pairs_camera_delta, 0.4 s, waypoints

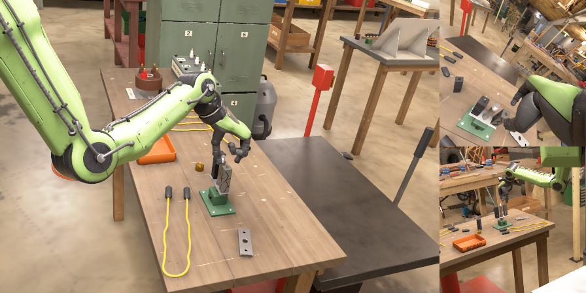R 23 30 1032, -11 87 48, 95 -5 31, 19, tips 15 23 124, 16 70 126, 7 44 74, -10 40 66. Base. Camera 705, 12 -86 -50

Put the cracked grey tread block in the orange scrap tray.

position x=-4 y=+26 z=+16 rotation rx=+0.2 ry=-2.0 rz=-1.1 grip=-4 thumb thumb_x=+0 thumb_y=+4 thumb_z=+0 index index_x=-1 index_y=-3 index_z=+0 middle middle_x=+0 middle_y=+0 middle_z=+0 ring ring_x=+0 ring_y=+0 ring_z=+1 | base forward=+0 left=+0 turn_left=+0.0
